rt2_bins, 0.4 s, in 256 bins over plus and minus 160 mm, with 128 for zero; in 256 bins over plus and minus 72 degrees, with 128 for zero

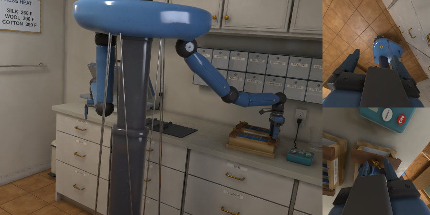R 304 -768 117, 0 0 -100, -99 -14 0, 44. L 300 342 92, 0 0 -100, 26 -97 0, 94. Base. Camera -1479 -322 591, 97 13 -21, 15 -98 9

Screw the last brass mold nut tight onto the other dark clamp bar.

0 128 128 128 128 128 128 254 128 128 128 128 128 128 0 128 128 128
